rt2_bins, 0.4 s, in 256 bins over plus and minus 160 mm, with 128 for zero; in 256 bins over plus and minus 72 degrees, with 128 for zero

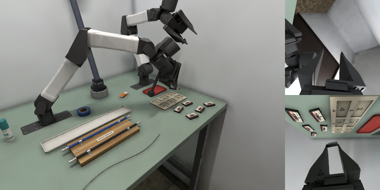R 367 198 115, 2 74 -67, -98 -11 -14, 32. L 387 272 332, 90 -37 -25, 42 52 74, 51. Camera 792 -390 444, -65 60 -46, 68 73 -1

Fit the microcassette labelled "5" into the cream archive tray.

0 104 147 93 123 142 114 156 128 129 129 128 128 128 82
